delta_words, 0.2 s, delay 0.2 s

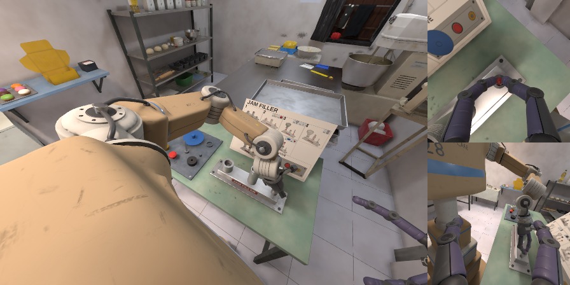R 308 342 58, -91 14 39, 36 -17 92, 126, tips 0 -74 146, 0 74 147. L 265 565 273, 45 88 13, 28 0 -96, 7, tips 0 13 146, 0 -11 146. Base. Head 54 47. Camera 1438, 0 73 69, 100 0 0

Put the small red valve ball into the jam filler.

R right 0 tipaway 0 L right 0 tipaway 0 close 2t500501500i500499500
